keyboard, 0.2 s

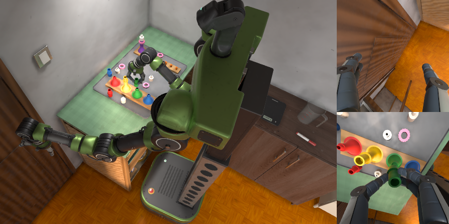R -91 1160 959, 0 100 0, 100 0 -7, 17, tips 0 -16 145, 12 19 147, -12 18 147. L -550 1180 498, -47 88 9, 86 48 -17, 126, tips 0 75 145, 12 -74 147, -12 -74 147. Base. Camera 1325, 8 84 54, 100 -9 0

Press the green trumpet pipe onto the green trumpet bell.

R> d1 f11 x15
